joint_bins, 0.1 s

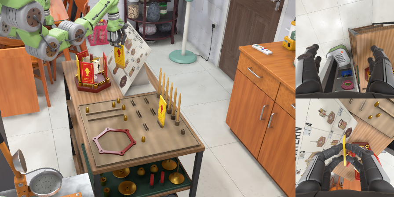R joints -25 23 54 35 123 136 -44, 601 13 259, 13 -6 -99, -96 -27 -11, 0, tips 18 -9 146, 18 7 146, -18 8 146, -18 -8 147. L joints 43 -17 67 63 121 147 -129, 373 468 169, 0 0 -100, 89 -46 0, 126, tips 18 74 147, 18 -74 147, -18 -74 147, -18 74 147. Torso joints 837. Base. Camera -231 -1422 1028, 49 67 -56, 82 -56 4

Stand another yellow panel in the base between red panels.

121 135 119 127 133 119 129 0 128 128 128 128 128 128 128 128 128 128 128 128 128 128 128 128 128 128 128 255 128 128 128 128 128 128 128 128 128 128 128 128 128 128 128 128
